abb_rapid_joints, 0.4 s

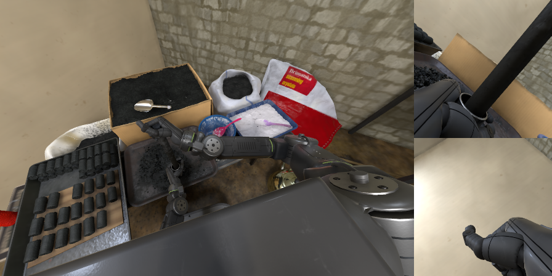R joints 37 36 -71 128 122 19 -5, 372 93 379, -12 99 6, 92 9 38, 0, tips 51 56 84, 17 35 53, 5 32 56, -8 26 53, -19 22 62. L joints -23 -1 -24 93 44 23 32, 414 20 75, 72 -68 -12, -69 -72 -6, 0, tips 14 -32 102, 18 -45 104, 3 -42 103, -10 -42 102, -24 -50 92. Torso joints 475. Base. Camera 118 -21 682, 53 -16 -84, -29 -96 0
T_ROB_R: MoveAbsJ [37.5,36.3,-71.1,128.2,121.9,18.5,-4.9], vmax, fine, tool0;
T_ROB_R: g_MoveTo 0.0;
T_ROB_R: Set_thumb [50.7,56.3,84.0];
T_ROB_R: Set_index [16.5,34.8,53.0];
T_ROB_R: Set_middle [4.8,32.0,55.7];
T_ROB_R: Set_ring [-7.6,25.5,53.1];
T_ROB_R: Set_little [-18.7,22.0,62.3];
T_ROB_L: MoveAbsJ [-22.5,-1.4,-24.0,92.6,43.8,23.4,32.2], vmax, fine, tool0;
T_ROB_L: g_MoveTo 0.0;
T_ROB_L: Set_thumb [14.4,-32.1,101.8];
T_ROB_L: Set_index [18.3,-45.2,104.3];
T_ROB_L: Set_middle [3.4,-41.5,102.6];
T_ROB_L: Set_ring [-10.4,-41.5,102.4];
T_ROB_L: Set_little [-23.6,-50.4,92.2];
Set_torso [474.9];
Set_base [0.0,0.0,0.0];

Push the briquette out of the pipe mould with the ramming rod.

T_ROB_R: MoveAbsJ [39.3,36.5,-71.8,128.6,123.6,19.3,-5.7], vmax, fine, tool0;
T_ROB_R: Set_thumb [50.2,56.2,84.4];
T_ROB_R: Set_index [16.6,36.2,53.0];
T_ROB_R: Set_middle [4.0,33.6,50.2];
T_ROB_R: Set_ring [-7.3,26.7,53.2];
T_ROB_R: Set_little [-18.5,22.0,62.1];
T_ROB_L: MoveAbsJ [-22.7,-1.3,-24.0,93.1,43.8,23.3,32.3], vmax, fine, tool0;
T_ROB_L: Set_thumb [14.4,-46.1,96.9];
T_ROB_L: Set_index [17.3,-36.4,101.0];
T_ROB_L: Set_middle [3.9,-41.7,102.6];
T_ROB_L: Set_ring [-10.4,-41.4,102.4];
T_ROB_L: Set_little [-23.6,-47.4,91.2];
Set_base [-0.1,-0.1,0.0];
